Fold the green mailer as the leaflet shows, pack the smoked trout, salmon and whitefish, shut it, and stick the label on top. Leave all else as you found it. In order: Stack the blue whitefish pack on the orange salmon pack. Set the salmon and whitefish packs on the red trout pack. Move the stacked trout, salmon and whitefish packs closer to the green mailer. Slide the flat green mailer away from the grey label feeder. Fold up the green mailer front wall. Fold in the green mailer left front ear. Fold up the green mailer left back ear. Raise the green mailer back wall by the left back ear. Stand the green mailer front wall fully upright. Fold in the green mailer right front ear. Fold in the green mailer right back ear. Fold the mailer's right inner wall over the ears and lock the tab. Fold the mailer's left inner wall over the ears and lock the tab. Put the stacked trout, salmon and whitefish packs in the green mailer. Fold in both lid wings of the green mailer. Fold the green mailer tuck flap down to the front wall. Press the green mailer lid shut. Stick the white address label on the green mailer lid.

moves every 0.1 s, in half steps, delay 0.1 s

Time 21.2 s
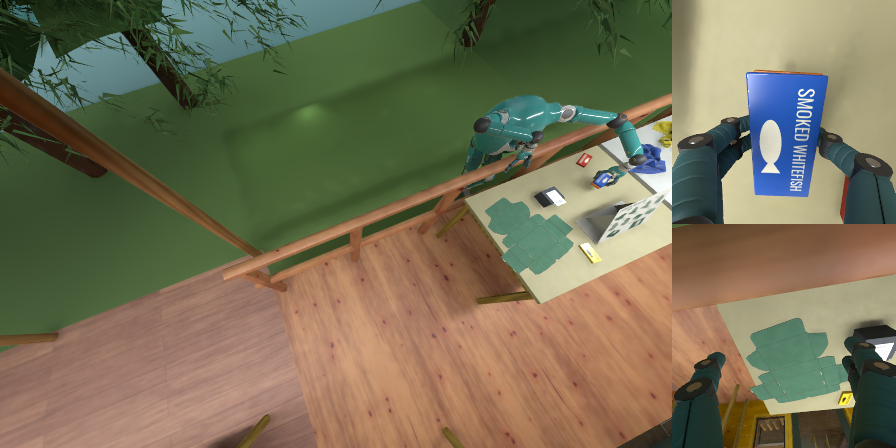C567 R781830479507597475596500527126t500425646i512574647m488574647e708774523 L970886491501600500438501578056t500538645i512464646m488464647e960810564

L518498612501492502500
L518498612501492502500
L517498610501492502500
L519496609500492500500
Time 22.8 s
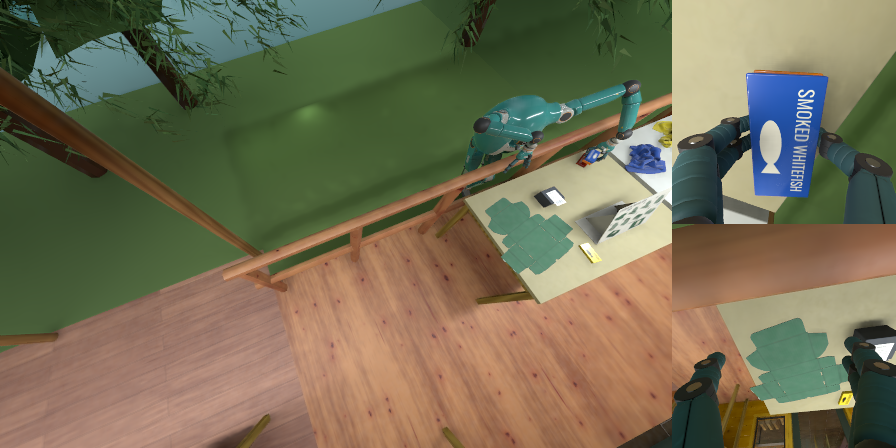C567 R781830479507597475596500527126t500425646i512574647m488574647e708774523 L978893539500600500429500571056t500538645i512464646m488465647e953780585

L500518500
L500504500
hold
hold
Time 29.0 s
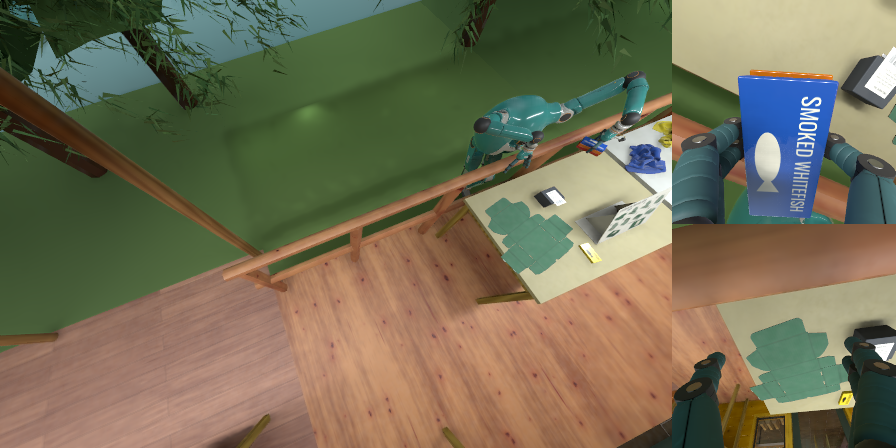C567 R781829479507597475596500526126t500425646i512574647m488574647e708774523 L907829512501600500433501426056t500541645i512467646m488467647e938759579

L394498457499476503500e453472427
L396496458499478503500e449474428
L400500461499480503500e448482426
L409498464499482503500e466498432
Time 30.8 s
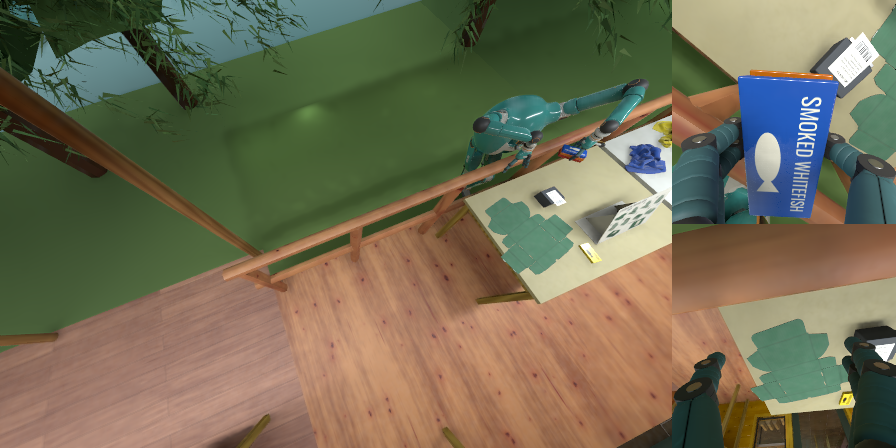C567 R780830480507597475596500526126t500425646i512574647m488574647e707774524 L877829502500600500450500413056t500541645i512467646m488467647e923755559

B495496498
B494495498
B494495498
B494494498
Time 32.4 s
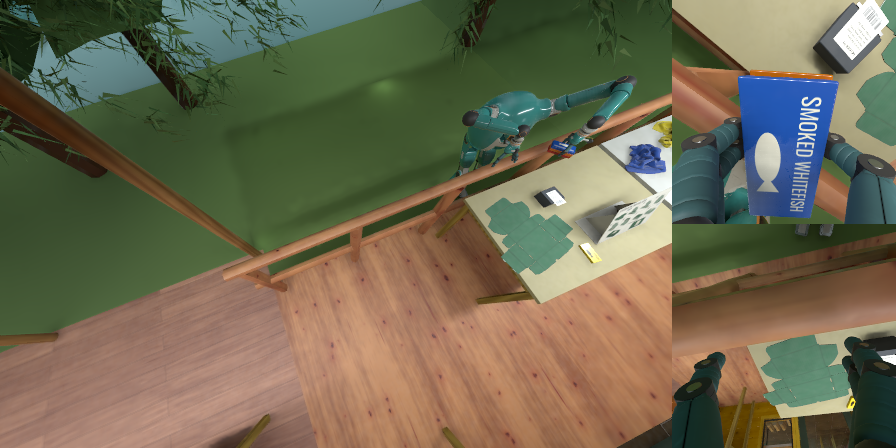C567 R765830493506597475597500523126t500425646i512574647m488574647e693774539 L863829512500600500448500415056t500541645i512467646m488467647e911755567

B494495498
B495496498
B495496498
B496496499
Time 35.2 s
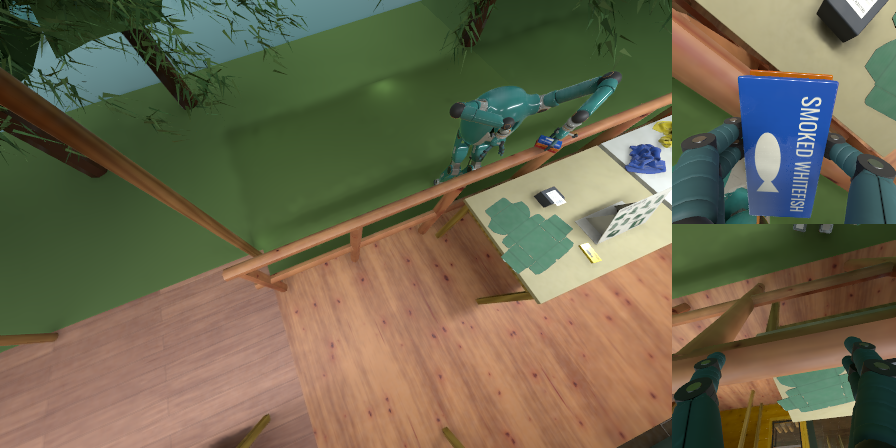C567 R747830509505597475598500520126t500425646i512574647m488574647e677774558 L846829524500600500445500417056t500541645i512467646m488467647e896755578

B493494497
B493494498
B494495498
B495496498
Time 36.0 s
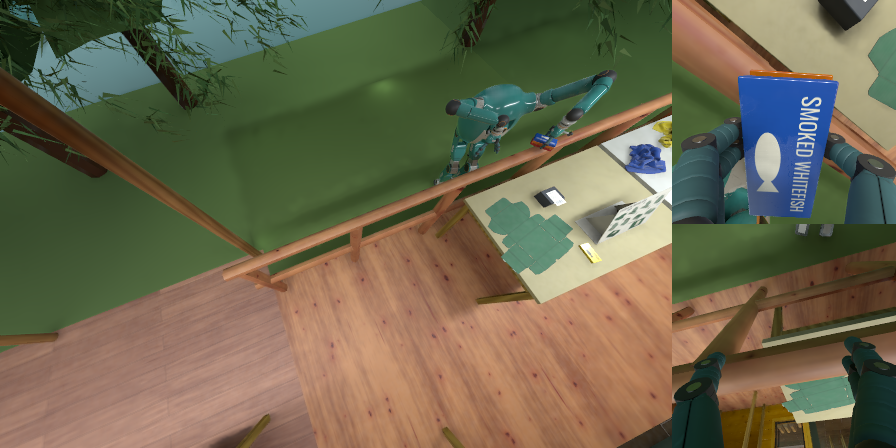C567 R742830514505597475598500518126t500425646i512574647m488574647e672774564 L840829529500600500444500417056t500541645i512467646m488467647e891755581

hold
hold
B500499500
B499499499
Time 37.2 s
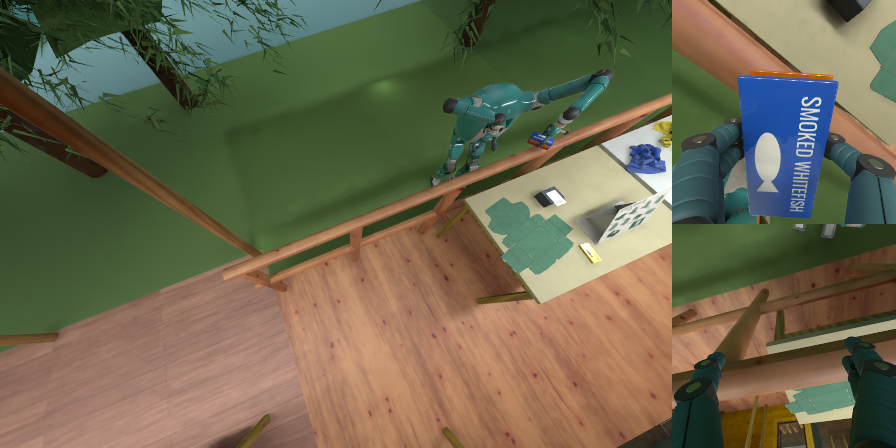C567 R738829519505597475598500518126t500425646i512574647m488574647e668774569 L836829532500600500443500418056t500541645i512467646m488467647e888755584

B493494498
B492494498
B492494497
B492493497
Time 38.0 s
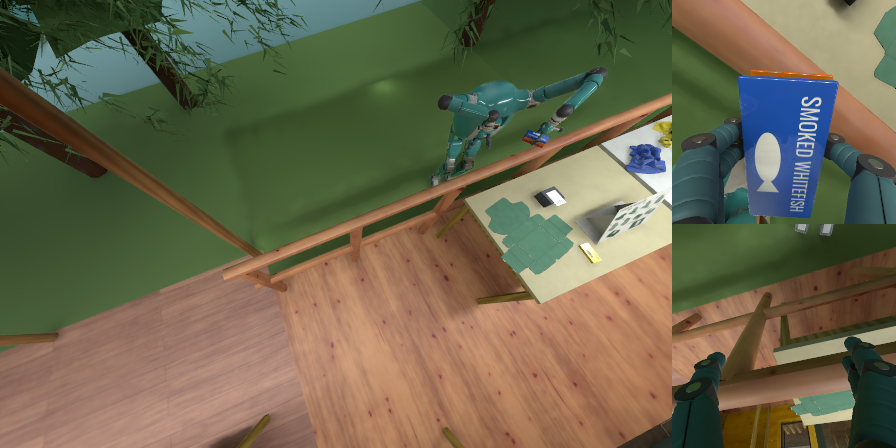C567 R730830526504597475599500516126t500425646i512574647m488574647e662774578 L829829538500600500442500419056t500541645i512467646m488467647e881755589

B492493497
B492493498
B493494498
B494495498
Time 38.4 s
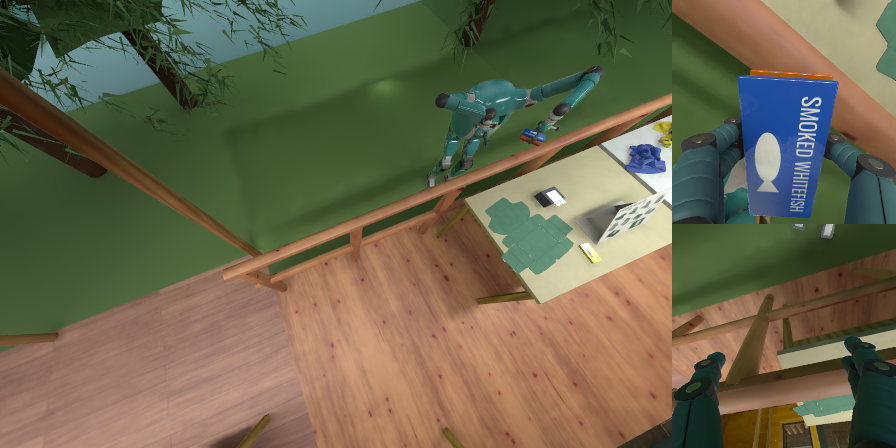C567 R726830530504597475599500515126t500425646i512574647m488574647e659774582 L825829541500600500441500419056t500541645i512467646m488467647e878755592

B494495498
B495495498
B495496498
B496497498
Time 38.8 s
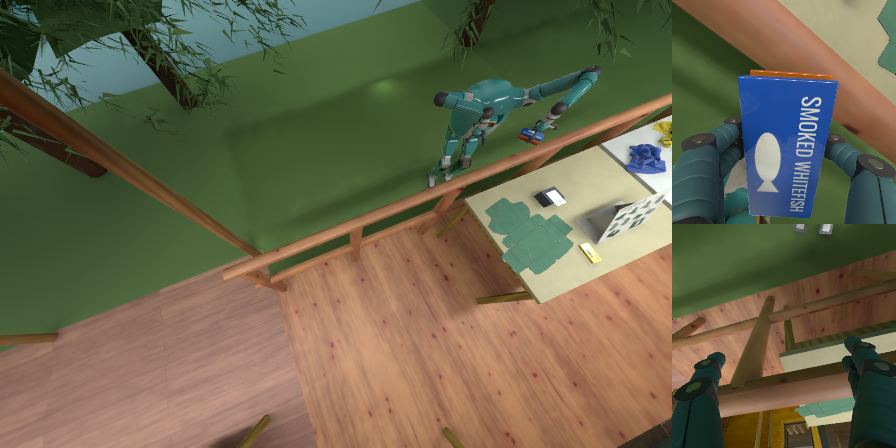C567 R724830533504597475599500514126t500425646i512574647m488574647e656774585 L823829543500600500440500420056t500541645i512467646m488467647e876755594

B497497499
B498498499
B498499500
hold
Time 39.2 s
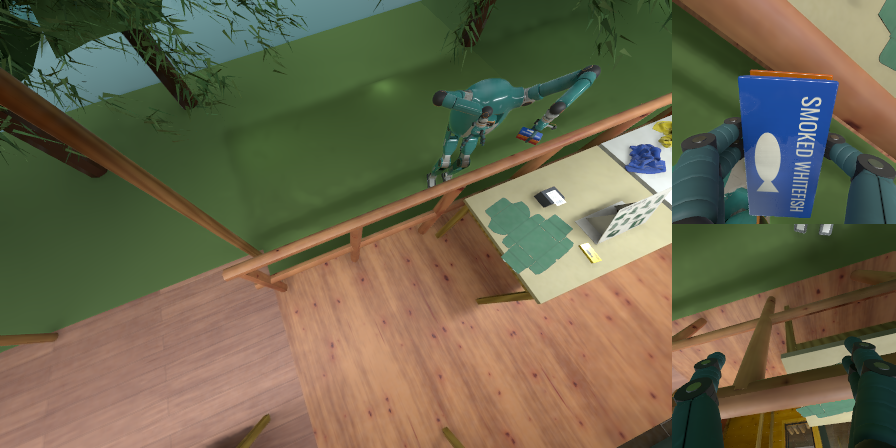C567 R723830534504597475599500514126t500425646i512574647m488574647e655774587 L822829544500600500440500420056t500541645i512467646m488467647e875755594

hold
B499499499
B498498499
B497497499
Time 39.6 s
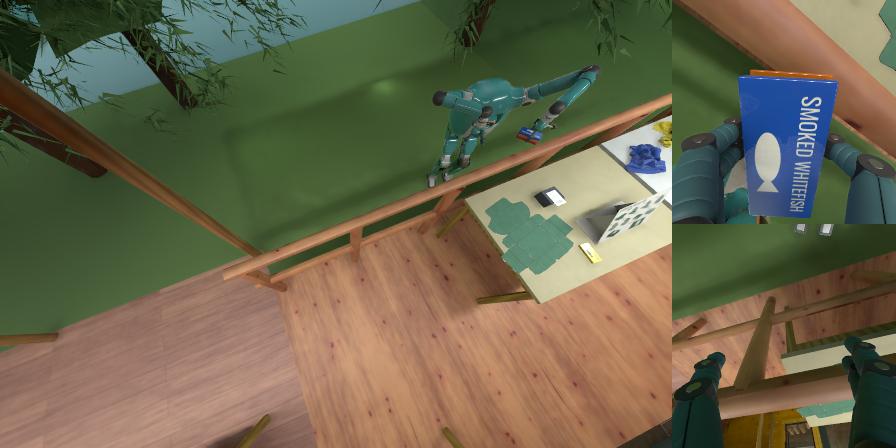C567 R722830534504597475599500514126t500425646i512574647m488574647e655774587 L821829544500600500440500420056t500541645i512467646m488467647e875755595

B496496498
B495495498
B494495498
B493495498
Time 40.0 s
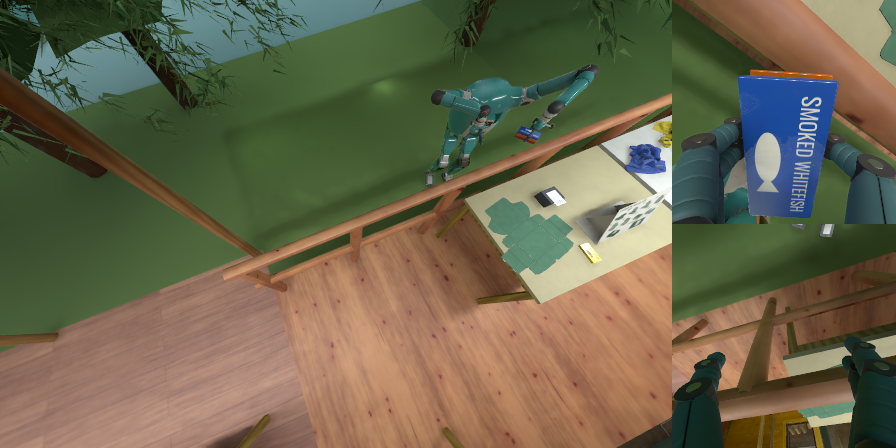C567 R720830537504597475599500514126t500425646i512574647m488574647e653774590 L819829546500600500440500420056t500541645i512467646m488467647e873755596

B493494498
B493493497
B492493497
B492493497
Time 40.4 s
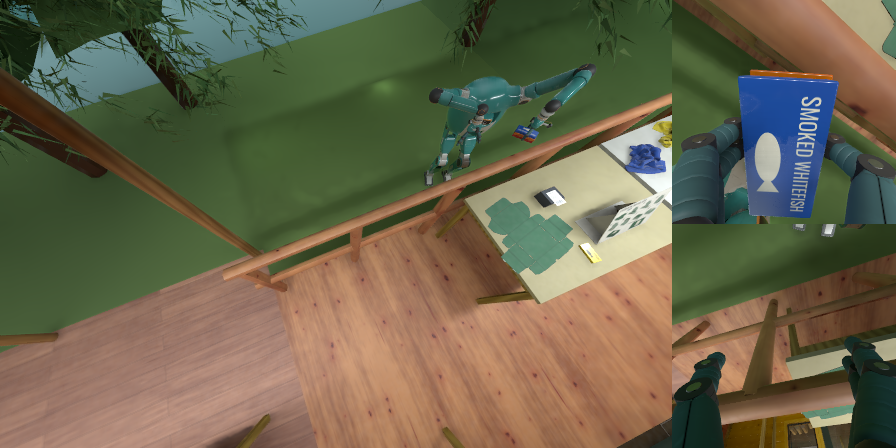C567 R716830540504597475599500513126t500425646i512574647m488574647e650774594 L816829549500600500439500421056t500541645i512467646m488467647e870755599

B492493497
B492494497
B492494497
B493494498
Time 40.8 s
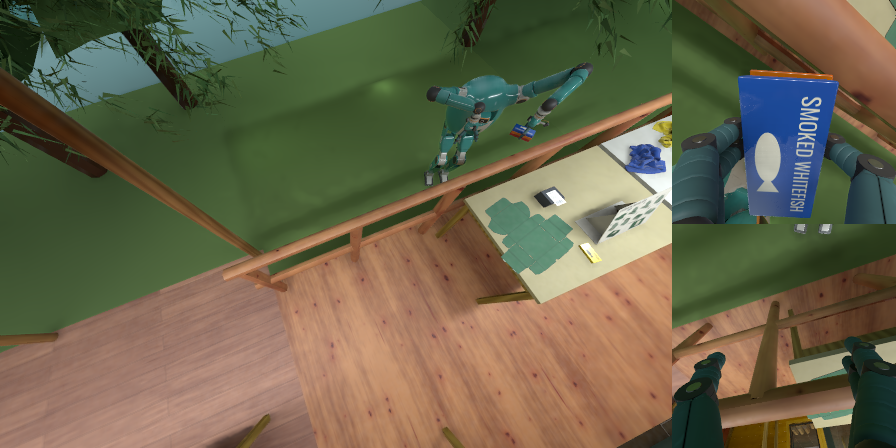C567 R713830545503597475599500512126t500425646i512574647m488574647e647774599 L812829552500600500438500421056t500541645i512467646m488467647e867755602

B493494498
B493494498
B494494498
B495495498
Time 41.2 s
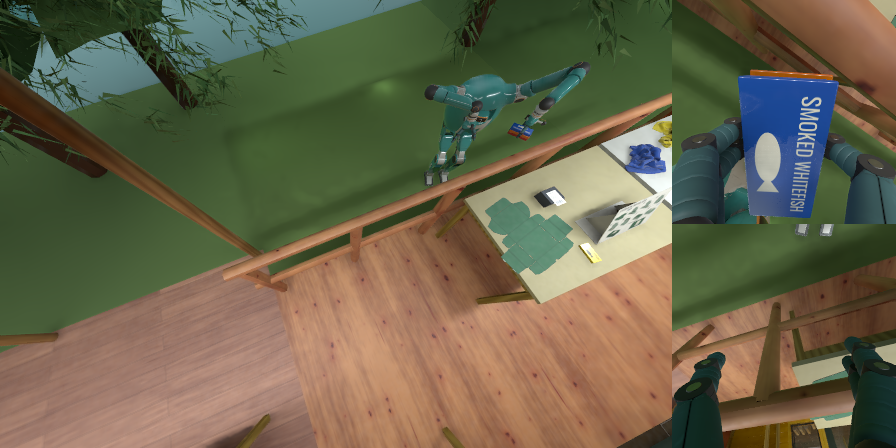C567 R710830548503597475599500511126t500425646i512574647m488574647e644774603 L809829555500600500438500422056t500541645i512467646m488467647e864755604

B496496498
B496497498
B497498499
hold
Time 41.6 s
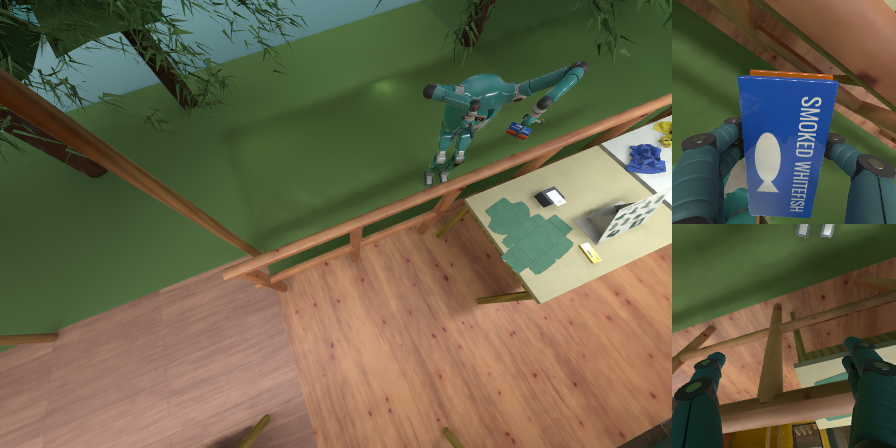C567 R708830550503597475599500511126t500425646i512574647m488574647e643774605 L808829556500600500438500422056t500541645i512467646m488467647e862755605

hold
B500499499
B501498497
B503497495
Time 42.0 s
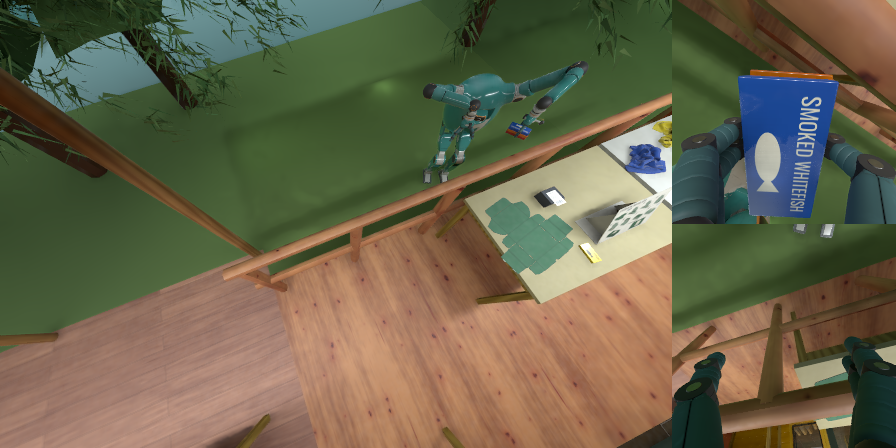C567 R707829550503597475599500510126t500425646i512574647m488574647e642774605 L807829556500600500437500422056t500541645i512467646m488467647e862755605

B504497493
L499500498 B505496491
B506495490
B507494489
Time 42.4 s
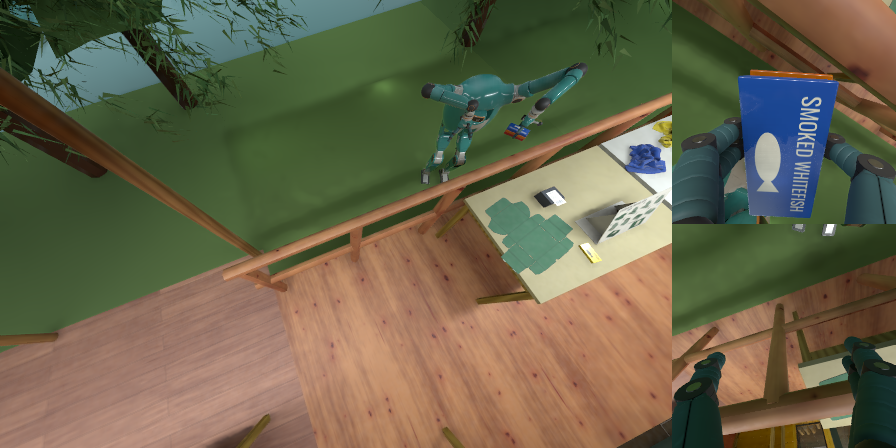C567 R703830549502597474600500508126t500425646i512574647m488574647e639774606 L802829553500600500435500424056t500541645i512467646m488467647e859755600

B507493487
B507493486
B508493486
B508493487
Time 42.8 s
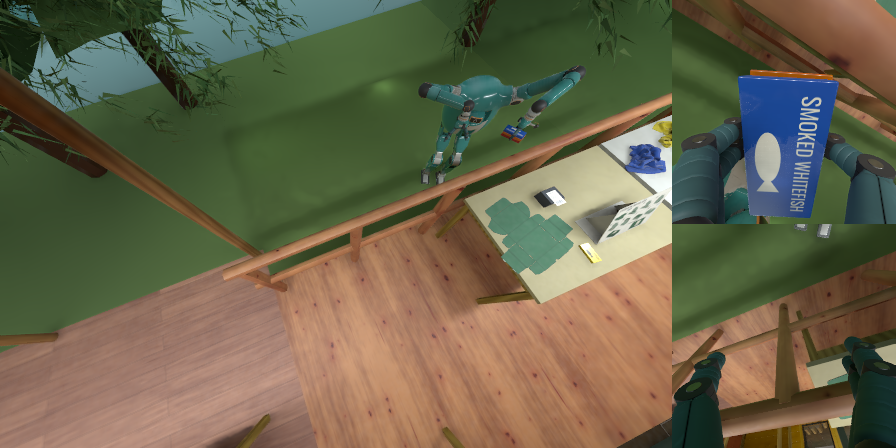C567 R696830549501597474600500504126t500425646i512574647m488574647e634774608 L795829549500600500432500426056t500541645i512467646m488467647e853755594

B508493487
B507494487
B506494488
B506495490
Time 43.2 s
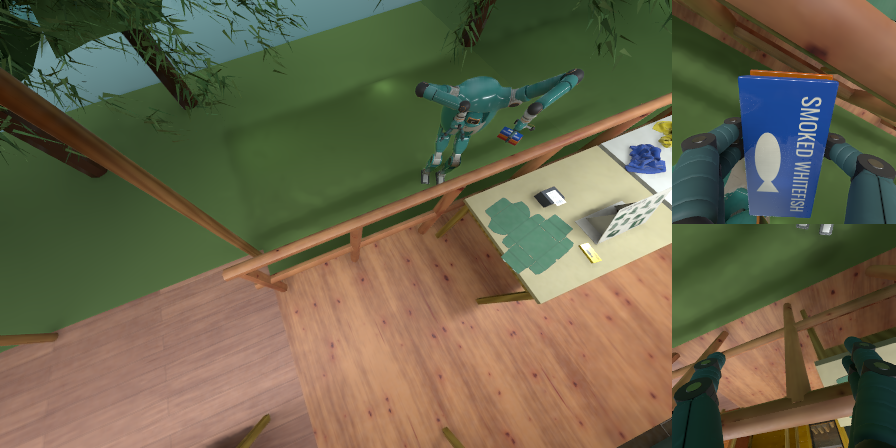C567 R689830549500597474600500500126t500425646i512574647m488574647e630774611 L788829545500600500430500429056t500541645i512467646m488467647e848755587

B505495491
B504496492
B503497494
hold
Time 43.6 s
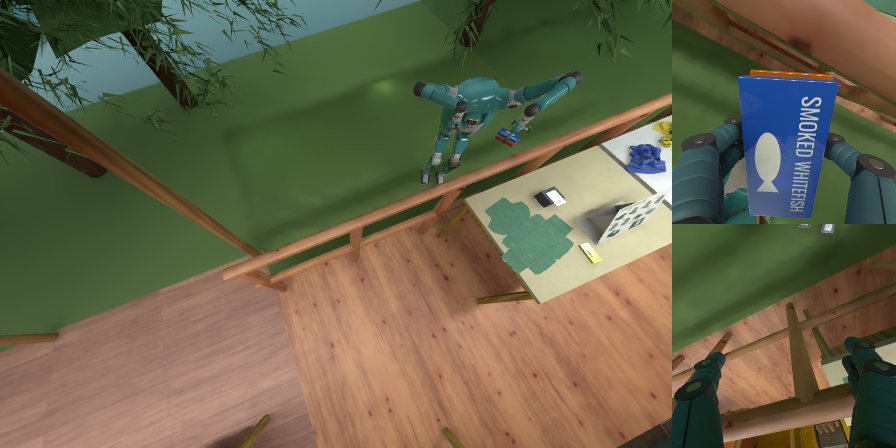C567 R685830549500597474600500498126t500425646i512574647m488574647e627774612 L784829542500600500428500431056t500541645i512467646m488467647e845755584

B501500499
B501500499
B502498497
B503497495
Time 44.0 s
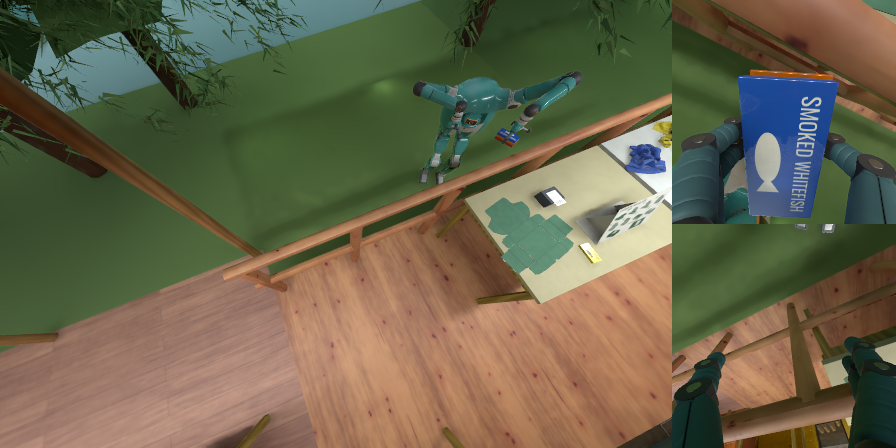C567 R684829549499597474600500497126t500425646i512574647m488574647e626774612 L784829542500600500428500431056t500541645i512467646m488467647e844755583

B504496492
B505495491
B506495489
B507494488
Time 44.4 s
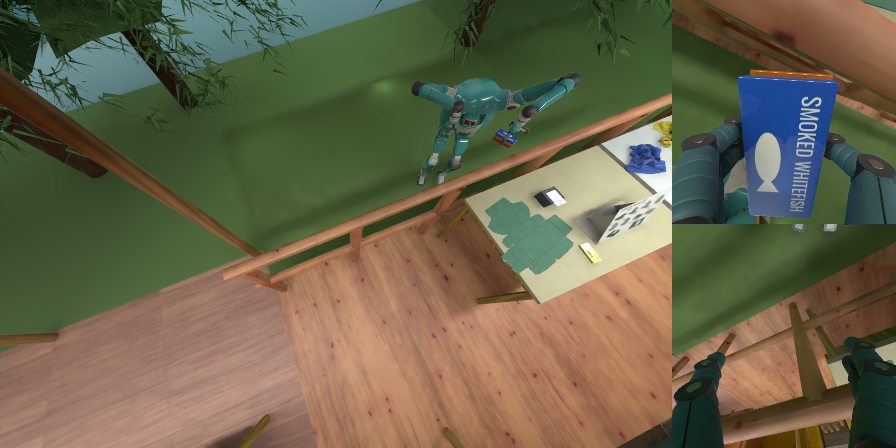C567 R679830549499597474600500495126t500425646i512574647m488574647e623774614 L778829539500600500426500433056t500541645i512467646m488467647e840755579

B507493487
B508493487
B508493487
B508493487
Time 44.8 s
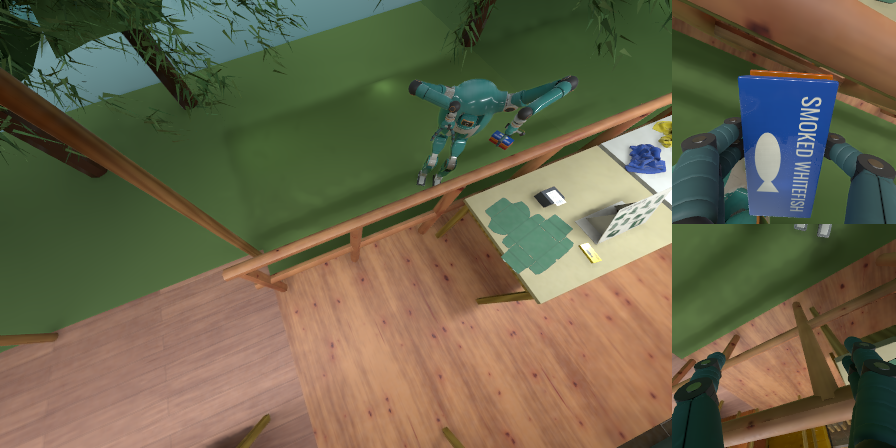C567 R672830549498597474600500491126t500425646i512574647m488574647e619774616 L771829536500600500423500436056t500541645i512467646m488467647e834755573

B507494487
B506494488
B506495489
B505495491
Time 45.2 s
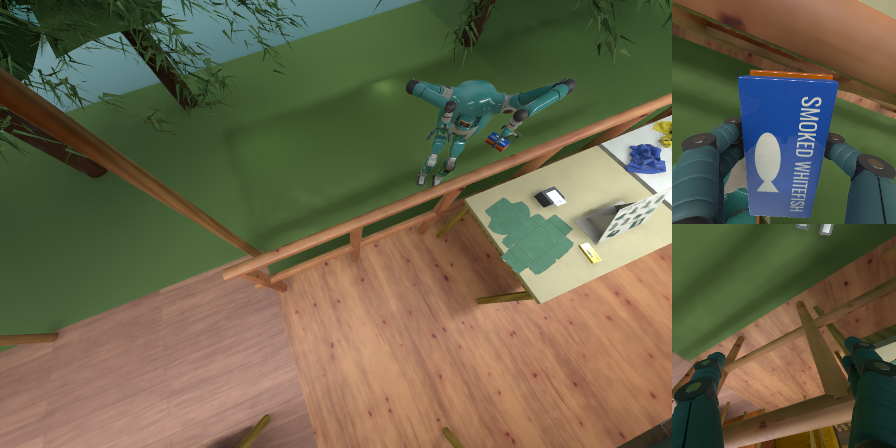C567 R666830550497597475599500487126t500425646i512574647m488574647e615774619 L764829533500600500421500439056t500541645i512467646m488467647e828755568

B504496492
B503497494
hold
B501499499
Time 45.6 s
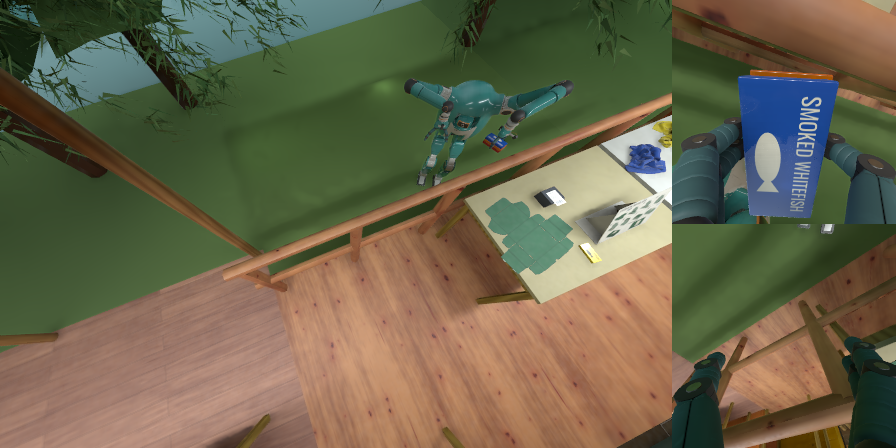C567 R662830550497597475599500486126t500425646i512574647m488574647e613774620 L760829532500600500420500440056t500541645i512467646m488467647e825755565

Li500510499m500512497 B501499499
B502499497
B503498494
B505496492
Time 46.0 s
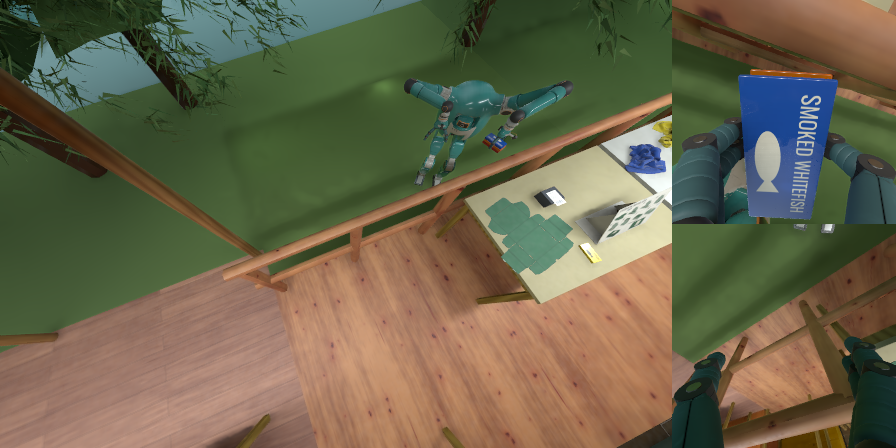C567 R661830551496597475599500485126t500425646i512574647m488574647e612774621 L759829531500600500419500441056t500541645i512467647m488467646e824755564

B506495491
B506494489
B506494488
B507494487
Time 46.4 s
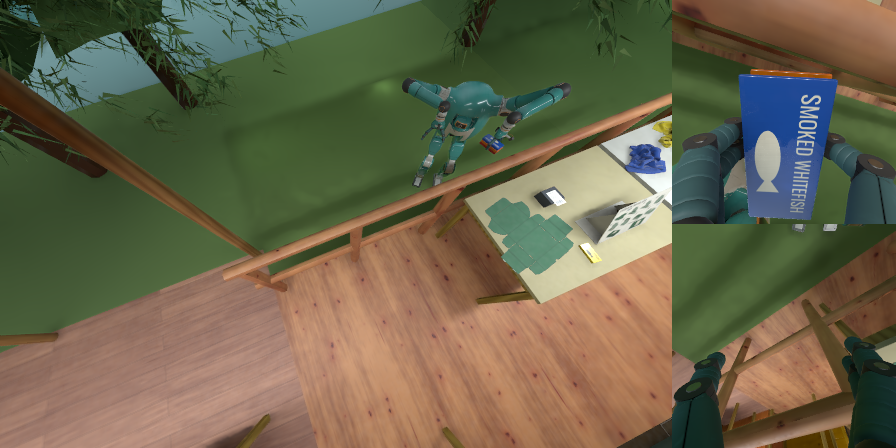C567 R654830552495597475598500481126t500425646i512574647m488574647e609774623 L751829529500600500417500444056t500541645i512467647m488467646e819755560

B508493487
B508493486
B508493487
B507493487
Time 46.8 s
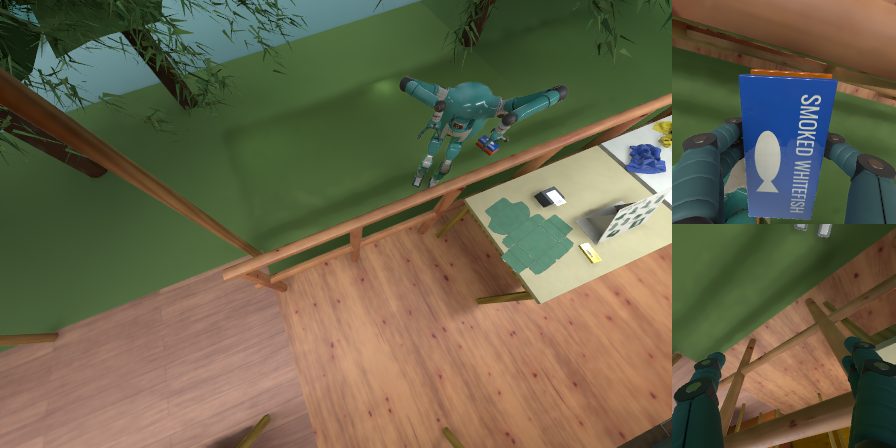C567 R648830553495597475597500478126t500425646i512574647m488574647e604774626 L744829526500600500415500447056t500541645i512467647m488467646e812755554

B506494488
B506495489
B505496491
B504496493
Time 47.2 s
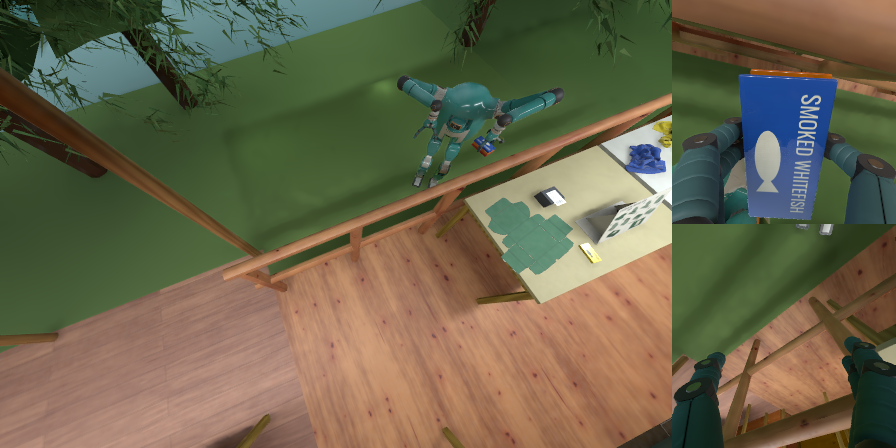C567 R642830554494597475597500474126t500425646i512574647m488574647e601774629 L737829524500600500414500450056t500541645i512467647m488467646e806755551

B503497495
B502498497
hold
B501500498
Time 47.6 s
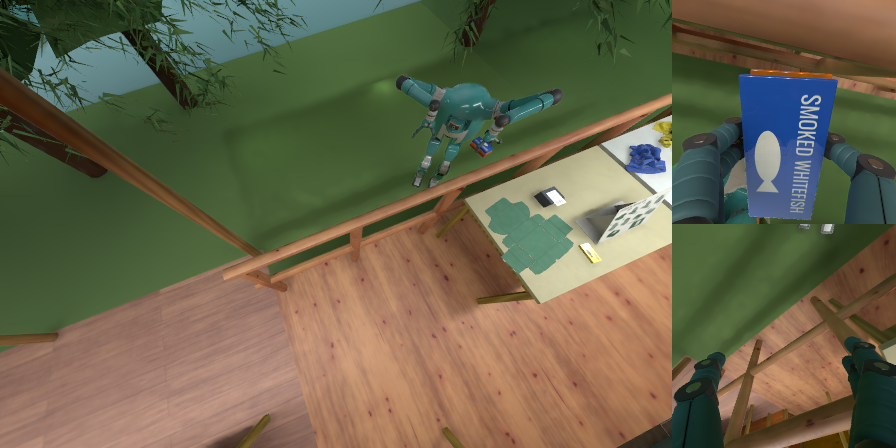C567 R640830555493597475596500473126t500425646i512574647m488574647e600774630 L735829524500600500413500450056t500541645i512467647m488467646e804755549

B502499497
B503497494
B504496492
B506495490
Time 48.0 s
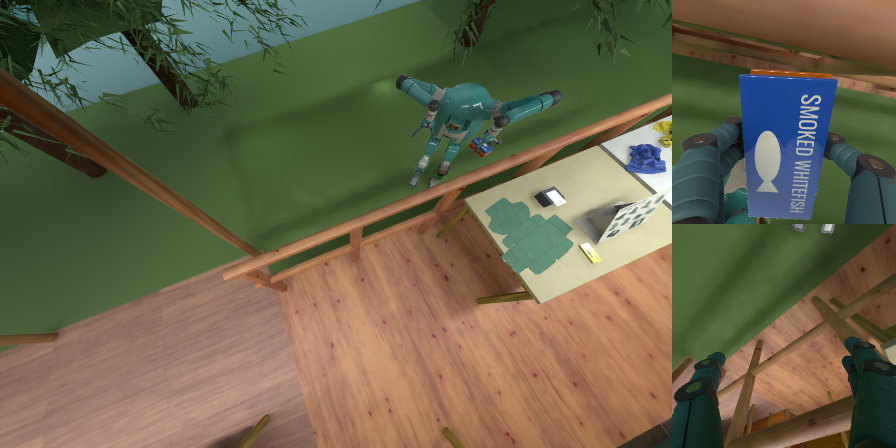C567 R638830556493597475596500472126t500425646i512574647m488574647e599774632 L732829523500600500412500452056t500541645i512467647m488467646e802755548

B507494489
B507494488
B507493488
B507493487
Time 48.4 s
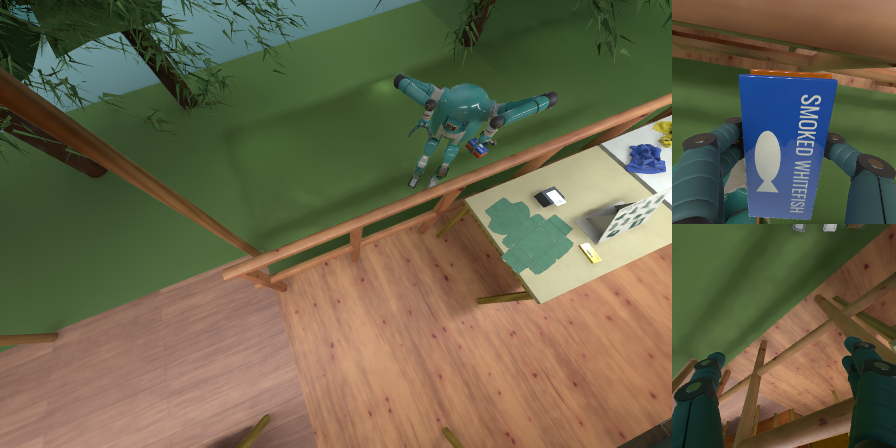C567 R632830557492597476595500469126t500425646i512574647m488574647e595774635 L725829522500600500411500455056t500541645i512467647m488467646e795755544

B508493486
B508493486
B507494487
B506494489
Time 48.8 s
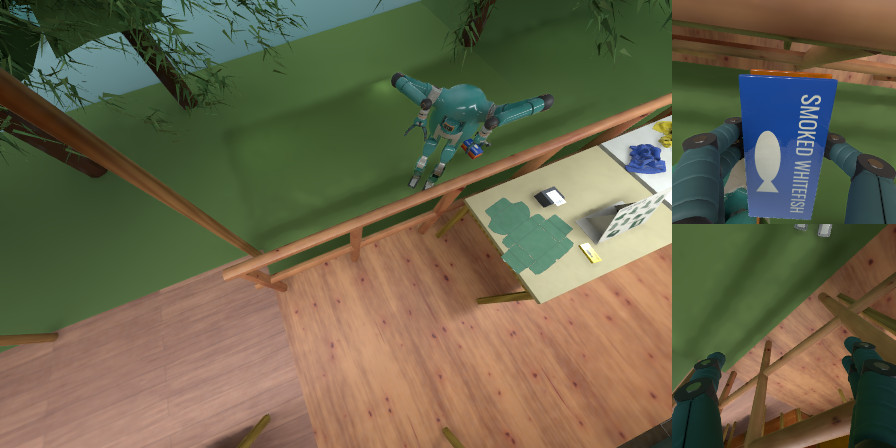C567 R625830560491597476594500465126t500425646i512574647m488574647e591774639 L716829520500600500409500459056t500541645i512467647m488467646e787755539

B506495490
B505496491
B504497493
B503497495
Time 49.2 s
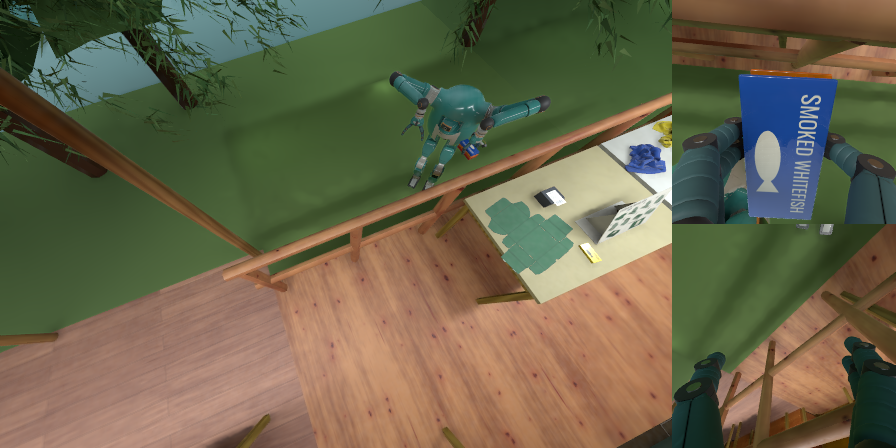C567 R620830561491597476593500462126t500425646i512574647m488574647e589774641 L711829520500600500408500461056t500541645i512467647m488467646e782755537

hold
B501499499
B501499498
B502498496
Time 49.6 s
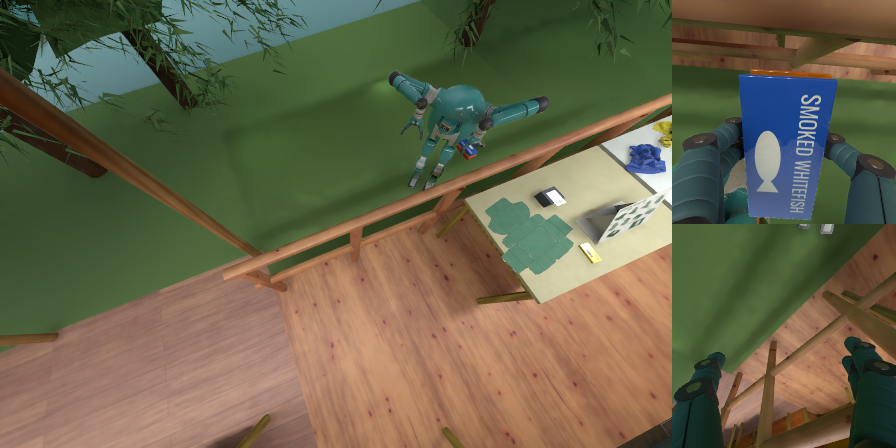C567 R619829562490597476592500462126t500425646i512574647m488574647e588774642 L710829520500600500408500462056t500541645i512467647m488467646e781755536

B503497494
B504496492
B506495490
B507495489
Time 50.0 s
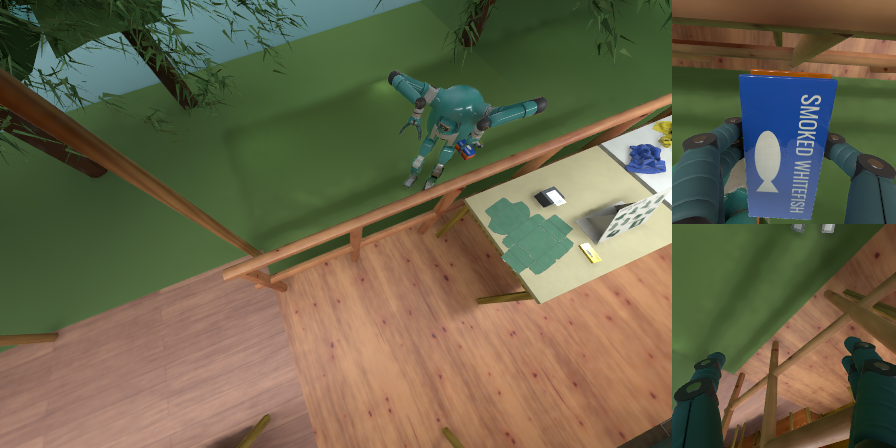C567 R615829564490597476591500459126t500425646i512574647m488574647e587774644 L704829519500600500407500464056t500541645i512467647m488467646e777755534

B507494488
B507493487
B507493487
B508493487
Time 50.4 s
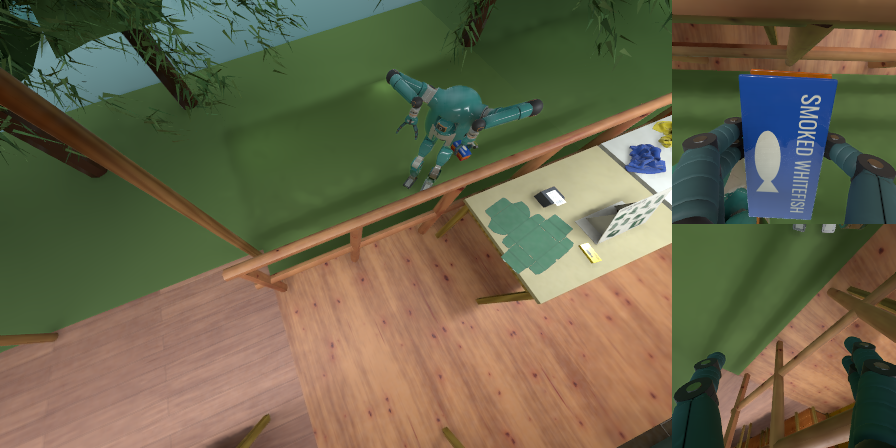C567 R609830566489597477590500456126t500425646i512574647m488574647e583774648 L697829519500600500405500467056t500541645i512467647m488467646e769755531

B508493487
B507494487
B506494488
B506495490
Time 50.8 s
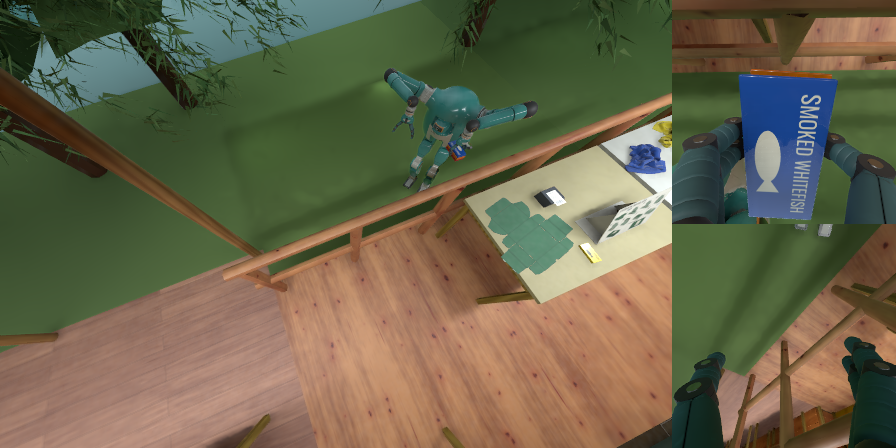C567 R603830569488597477588500453126t500425646i512574647m488574647e580774652 L689829518500600500404500471056t500541645i512467647m488467646e762755528

B505496491
B504497493
B503497495
hold
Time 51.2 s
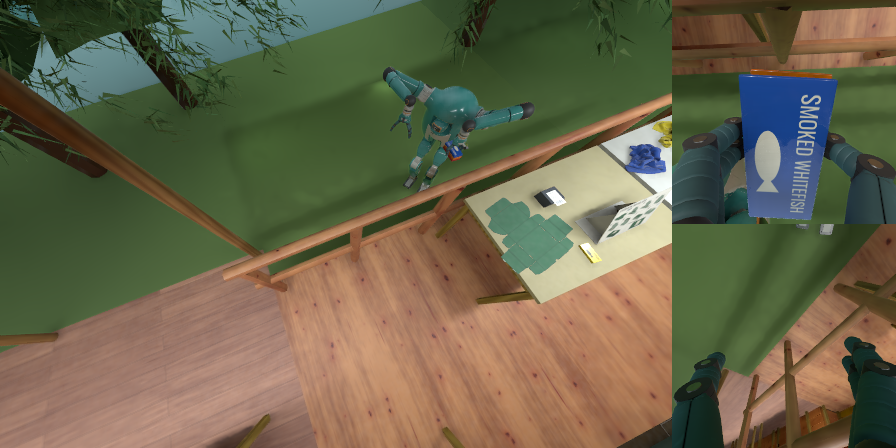C567 R600830571488597478587500451126t500425646i512574647m488574647e579774654 L684829518500600500404500473056t500541645i512467647m488467646e757755526

B500499499
B501499498
B502498496
B503497494
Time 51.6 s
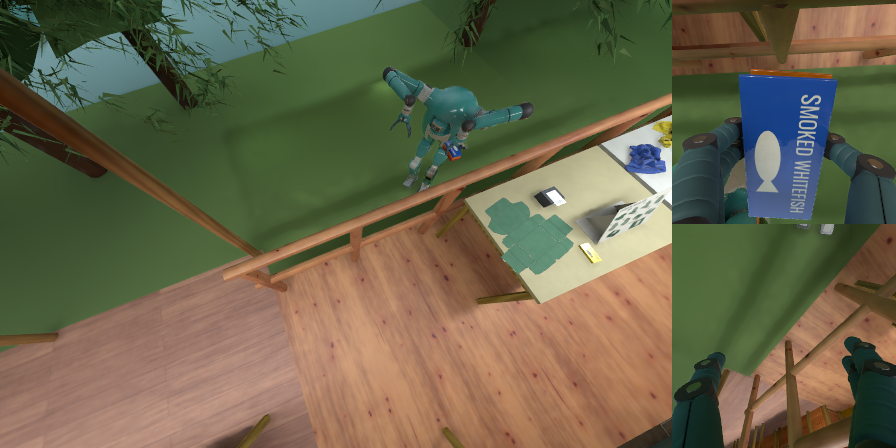C567 R599829572487597478587500450126t500425646i512574647m488574647e578774655 L683829519500600500403500474056t500541645i512467647m488467646e756755526

B505496492
B506495490
B507494489
B507494488
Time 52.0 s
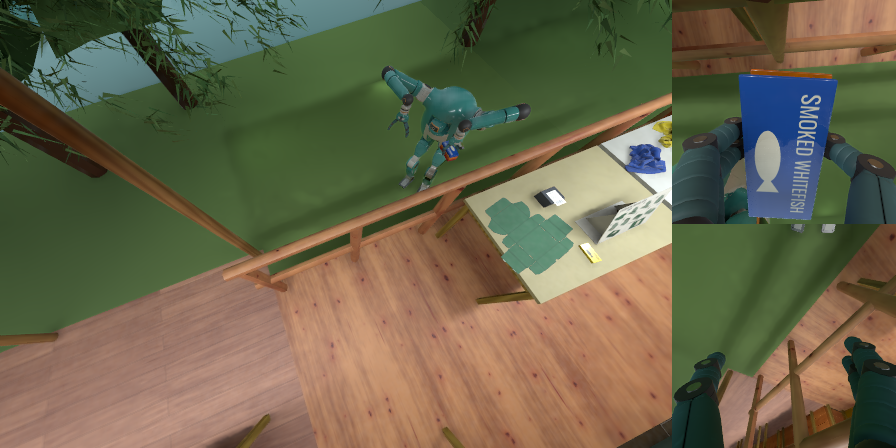C567 R594830574487597478585500448126t500425646i512574647m488574647e576774658 L677829519500600500403500476056t500541645i512467647m488467646e750755524

B507494487
B507493486
B508493486
B508493487
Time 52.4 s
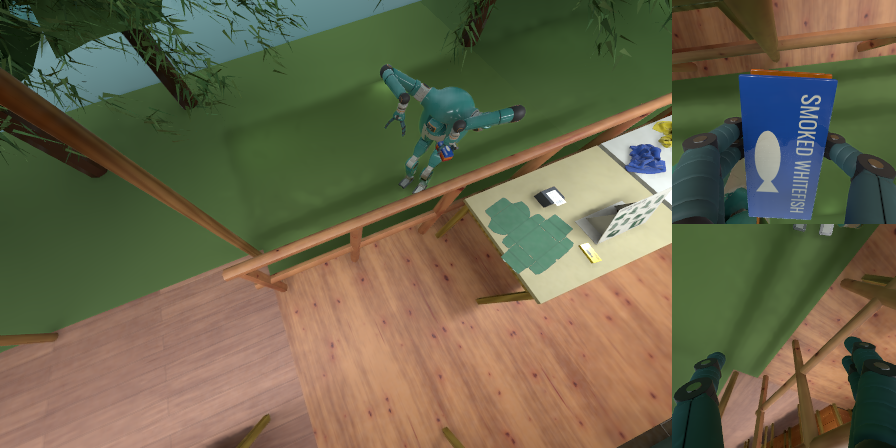C567 R588829579486597479583500444126t500425646i512574647m488574647e574774663 L668829519500600500402500481056t500541645i512467647m488467646e742755522

B507494488
B506494488
B506495490
B505496492
